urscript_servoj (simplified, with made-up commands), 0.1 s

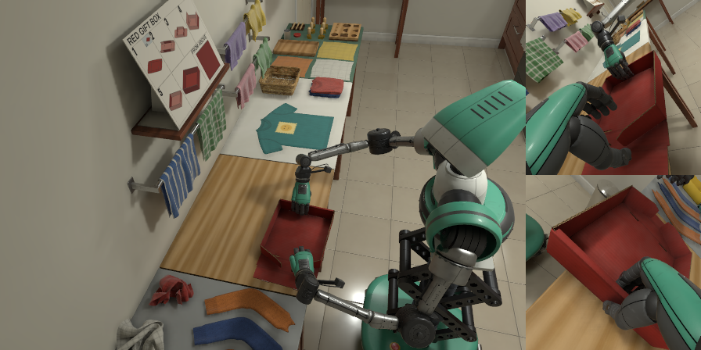R joints 67 29 -65 66 93 -75 -69, 546 -105 21, -1 -8 -100, -11 99 -8, 2, tips 17 42 122, 18 60 125, 4 58 124, -12 56 120, -27 59 108. L joints 21 37 1 95 94 -84 -64, 486 230 106, 12 -39 -91, -26 88 -41, 60, tips 14 -9 124, 21 -84 125, 4 -84 125, -12 -85 122, -26 -83 111. Torso joints 256. Base. Camera 359 1027 1303, 23 -70 -68, -96 -26 -6
right: servoj([1.1621, 0.5092, -1.1345, 1.1485, 1.6291, -1.3150, -1.2075])
right: rq_move(249)
right: set_thumb([0.017, 0.042, 0.122])
right: set_index([0.018, 0.060, 0.125])
right: set_middle([0.004, 0.058, 0.124])
right: set_ring([-0.012, 0.056, 0.120])
right: set_little([-0.027, 0.059, 0.108])
left: servoj([0.3743, 0.6409, 0.0132, 1.6513, 1.6341, -1.4589, -1.1187])
left: rq_move(95)
left: set_thumb([0.014, -0.009, 0.124])
left: set_index([0.021, -0.084, 0.125])
left: set_middle([0.004, -0.084, 0.125])
left: set_ring([-0.012, -0.085, 0.122])
left: set_little([-0.026, -0.083, 0.111])
set_torso([0.256])
set_base([0.000, 0.000, 0.0000])

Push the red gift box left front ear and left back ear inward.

right: servoj([1.1602, 0.5155, -1.1353, 1.1635, 1.6265, -1.3146, -1.1977])
right: rq_move(255)
right: set_thumb([0.018, 0.076, 0.102])
right: set_index([0.020, 0.034, 0.114])
right: set_middle([0.004, 0.048, 0.119])
right: set_ring([-0.012, 0.056, 0.119])
right: set_little([-0.026, 0.058, 0.108])
left: rq_move(94)
left: set_thumb([0.015, -0.009, 0.124])
left: set_index([0.021, -0.085, 0.125])
left: set_middle([0.004, -0.084, 0.126])
left: set_little([-0.027, -0.087, 0.109])
